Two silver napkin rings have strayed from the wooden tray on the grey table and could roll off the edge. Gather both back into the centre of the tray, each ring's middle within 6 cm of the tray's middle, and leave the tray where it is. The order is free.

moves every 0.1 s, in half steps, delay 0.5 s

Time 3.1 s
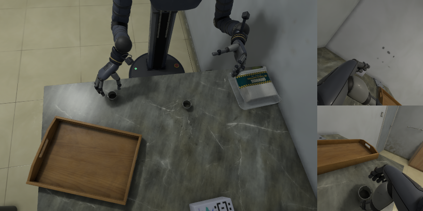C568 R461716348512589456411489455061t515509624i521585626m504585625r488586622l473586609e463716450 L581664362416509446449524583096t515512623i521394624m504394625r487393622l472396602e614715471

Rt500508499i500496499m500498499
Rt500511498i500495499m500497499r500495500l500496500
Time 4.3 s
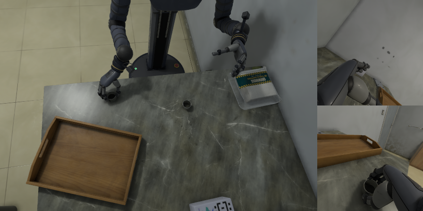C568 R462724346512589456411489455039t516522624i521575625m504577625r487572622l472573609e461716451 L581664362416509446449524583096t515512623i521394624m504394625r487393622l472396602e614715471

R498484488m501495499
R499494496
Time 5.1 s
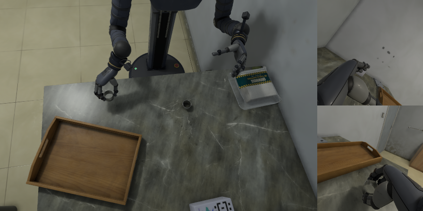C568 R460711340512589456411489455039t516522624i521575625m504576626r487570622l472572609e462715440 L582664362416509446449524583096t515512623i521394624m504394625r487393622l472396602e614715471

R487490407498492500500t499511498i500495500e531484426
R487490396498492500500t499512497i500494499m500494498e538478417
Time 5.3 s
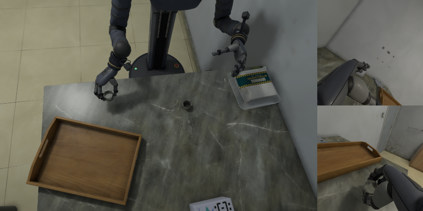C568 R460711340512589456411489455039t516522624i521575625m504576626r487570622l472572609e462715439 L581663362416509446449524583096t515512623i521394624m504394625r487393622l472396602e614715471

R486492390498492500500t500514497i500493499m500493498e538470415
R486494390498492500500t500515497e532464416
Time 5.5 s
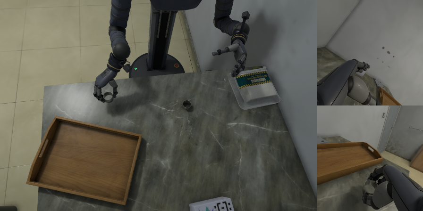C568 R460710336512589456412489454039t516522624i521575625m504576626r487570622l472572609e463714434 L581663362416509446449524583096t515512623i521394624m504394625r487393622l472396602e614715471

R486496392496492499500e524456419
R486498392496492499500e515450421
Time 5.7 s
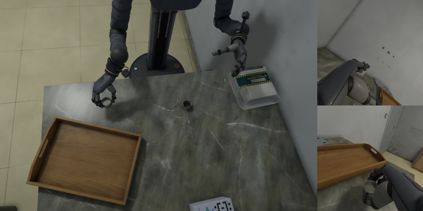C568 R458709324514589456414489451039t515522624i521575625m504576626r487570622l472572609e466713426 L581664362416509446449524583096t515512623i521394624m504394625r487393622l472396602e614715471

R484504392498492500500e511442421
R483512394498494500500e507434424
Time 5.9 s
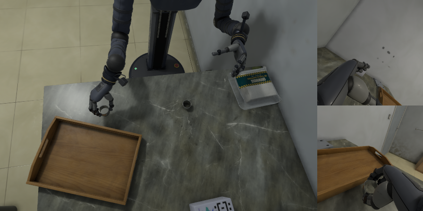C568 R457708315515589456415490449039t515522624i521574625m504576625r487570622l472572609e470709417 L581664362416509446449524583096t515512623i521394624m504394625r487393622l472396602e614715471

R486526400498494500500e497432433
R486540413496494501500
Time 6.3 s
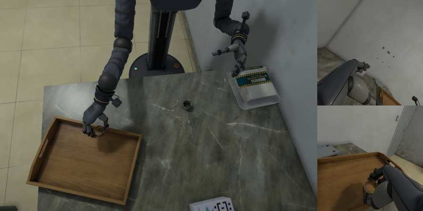C568 R454708292519588457418490443038t515522624i521574625m504576625r487570622l472572609e474699399 L581664362416509446449524583096t515512623i521394624m504394625r487393622l472396602e614715471

R498542486500500500500
R499528496
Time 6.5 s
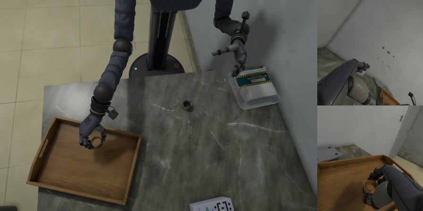C568 R453710281520588457420490441038t515522624i521574625m504576625r487570622l472572609e473691392 L582663362416509446449524583096t515512623i521394624m504394625r487393622l472396602e614715471

R500514500t500512497i500495499
Rt500511498i500496500m501494499
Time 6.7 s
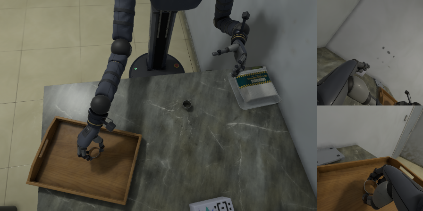C568 R451715272521588457421489439038t515522624i521574625m504576625r487570622l472572609e472685387 L582664361416509446449523583096t515512623i521394624m504394625r487393622l472396602e614715471

Rt500512497i500495499r500499500
Rt500514497i500494499
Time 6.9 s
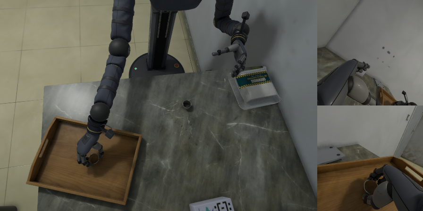C568 R451720269521588457421489439038t515522624i521574625m504576625r487570622l472572609e472683385 L581664361416509446449524583096t515512623i521394624m504394625r487393622l472396602e614715471

R500508502t500511498i500495499m500495499
R500504502t500504500i500499500m500498500
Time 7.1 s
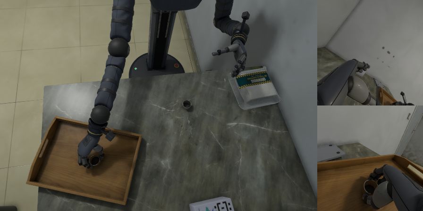C568 R451722269521587456421489439038t515522624i521574625m504576625r487569621l472572609e471682385 L582663362416509446449524583096t515512623i521394624m504394625r487393622l472396602e614715471

R500500500t500499500i500501500m500501500r500501500l500501500
Rt500498500i500503500m500502500r500503500l500503500
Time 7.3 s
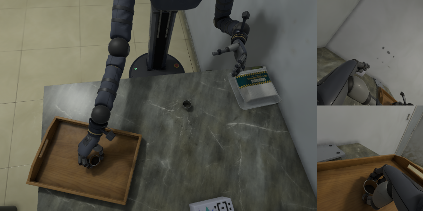C568 R451722269521587456421488439039t515522624i521575625m504576625r487569621l472572609e471682385 L582663362416509446449524583096t515512623i521394624m504394625r487393622l472396602e614715471

R500500500t500497500i500504500m500504500r500504500l500504500
R500496500t500496500i500504500m500504500r500505500l500505500
R500492502t500487500i500511500m500511500r500517500l500515500
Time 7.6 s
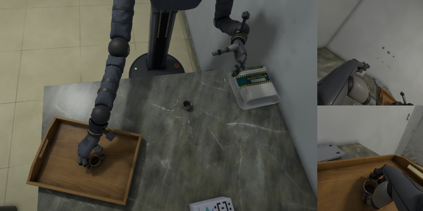C568 R451722269521587456421488439039t515521624i521575625m504576625r487569621l472572609e471682385 L582664362416509446449524583096t515512623i521394624m504394625r487393622l472396602e614715471

R499480504t500487500m500509500r500515500l501512500
R502470511r500511500
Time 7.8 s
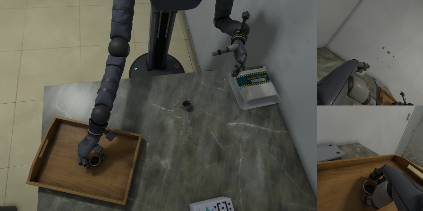C568 R451722269521588457421489439041t515520624i521576625m504577626r487570621l472573609e471682385 L582664362416509446449524583096t515512623i521394624m504394625r487393622l472396602e614715471

R514454523r500504500l500503499
R530446537500498500500
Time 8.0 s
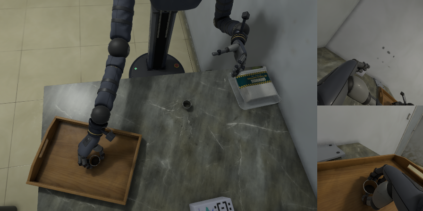C568 R451722269521588457421489439047t515518624i521579625m504580626r487573621l472576609e471682385 L581664362416509446449524583096t515512623i521394624m504394625r487393622l472396602e614715471

R554450552500496500500
R573462561500494500500
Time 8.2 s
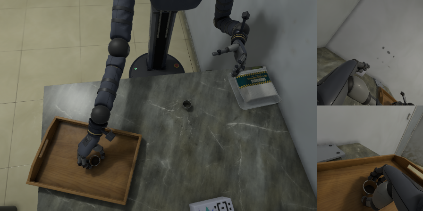C568 R451721269521588457421489439059t515511625i521585625m504586626r487582622l472586610e472683385 L581664362416509446449524583096t515512623i521394624m504394625r487393622l472396602e614715471

R584476565500490500500
R589486563502486500500
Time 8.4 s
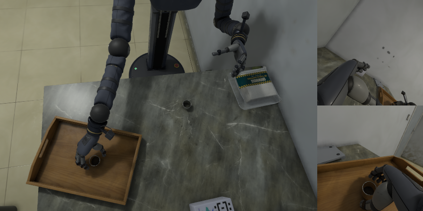C568 R451717270521588457421489440068t515506624i521588625m504589626r487588622l473588609e473685387 L581664361416509446449524583096t515512623i521394624m504394625r487393622l472396602e614715471

R591494562502484500500
R593500560502484498500
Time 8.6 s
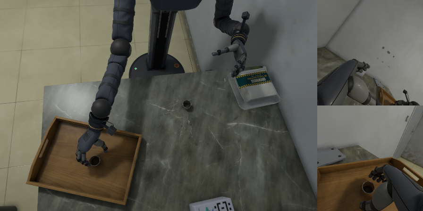C568 R457710276522587456422489439069t515505624i521588625m504589626r487589622l472591609e476690391 L581663362416509446449524583096t515512623i521394624m504394625r487393622l472396602e614715471

R593502560502482500500
R591500560500482500500e519528546
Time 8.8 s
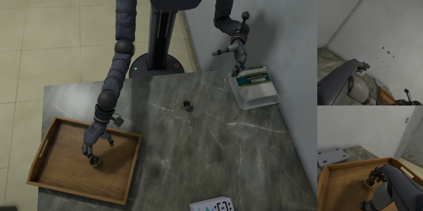C568 R464707282522587457423489437069t515505624i521588625m504589626r487589622l472591609e480696396 L581663362416509446449524583096t515512623i521394624m504394625r487393622l472396602e614715471

R591500560500484500500e509526544
R591500560502484498500e508522540
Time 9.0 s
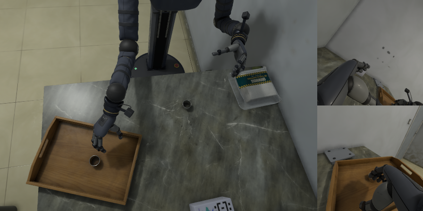C568 R473706288524588458426489433069t515505624i521588625m504589626r487589622l472591609e484700401 L582664362416509446449524583096t515512623i521394624m504394625r487393622l472396602e614715471

R591500560502484498500e506520536
R591500560500484500500e501518533
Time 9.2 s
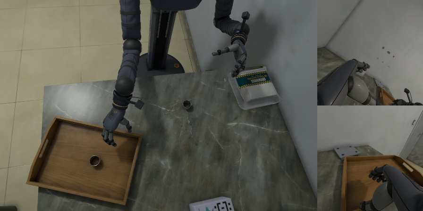C568 R483706295527588460430489429069t515505624i521588625m504589626r487589622l472591609e488703406 L581664362416509446449524583096t515512623i521394624m504394625r487393622l472396602e614715471

R591500560500484500500e497514528
R589500560502484498500e492510521
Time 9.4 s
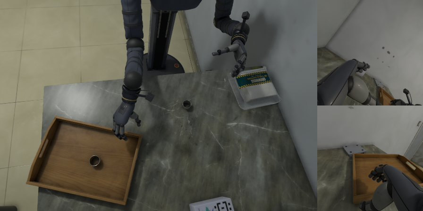C568 R493706302529588462435489425069t515505624i521588625m504589626r487589622l472591609e489706411 L582663362416509446449524583096t515512623i521394624m504394625r487393622l472396602e614715471

R589500562502484498500e489508514
R591502560502484500500t500503500i500498500m500497500r500498500l500498501e492506511
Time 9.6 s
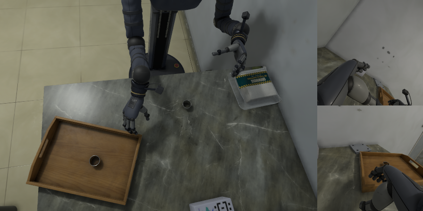C568 R503706308531588464439489421069t515505624i521588625m504589626r487589622l472591609e490708415 L581664362416509446449524583096t515512623i521394624m504394625r487393622l472396602e614715471

R592504558502482500500t500505500i500497500m500499500e495502505
R590506558502484500500t500502500i500498500m500498500r500498500e499502504
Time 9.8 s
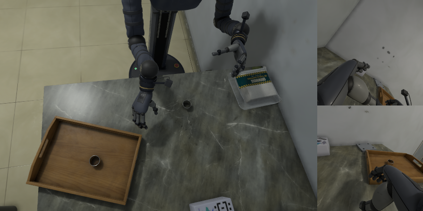C568 R515706316533588466445489417069t515505624i521588625m504589626r487589622l472591609e489710418 L582664362416509446449524583096t515512623i521394624m504394625r487393622l472396602e614715471

R583510552500486500500e503502505
R572514544500486498500l500501500e498500498
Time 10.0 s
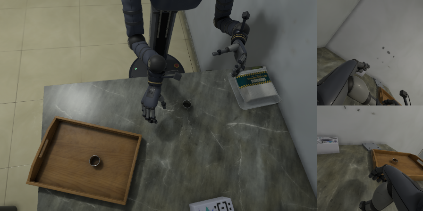C568 R525706323536588468450489414069t515505624i521588625m504589626r487589622l472591609e488711420 L582664362416509446449524583096t515512623i521394624m504394625r487393622l472396602e614715471

R552518529502490498500e496500497
R530520515502494500500
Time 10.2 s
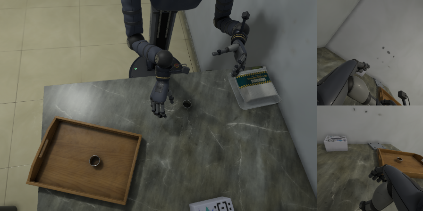C568 R532706328537588470454489412066t515506624i521587625m504588626r487588622l472590609e488711421 L581663362416509446449524583096t515512623i521394624m504394625r487393622l472396602e614715471

R513514506l500500499
hold
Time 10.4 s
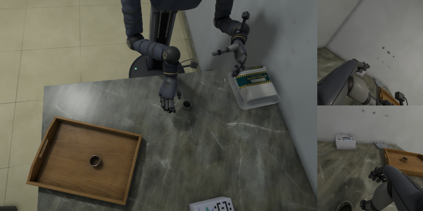C568 R542707334538588473459490409064t515508624i521586625m504587626r487587622l472589609e488711421 L582664362416509446449524583096t515512623i521394624m504394625r487393622l472396602e614715471

hold
Rl500501500
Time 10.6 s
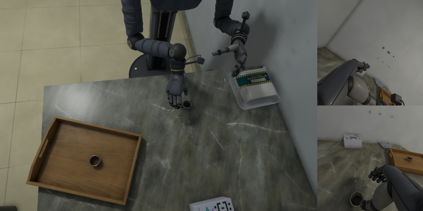C568 R550709339540588475463490407064t515508624i521586625m504587626r487587622l472589609e488711421 L582664362416509446449524583096t515512623i521394624m504394625r487393622l472396602e614715471

R500502498
R503514496
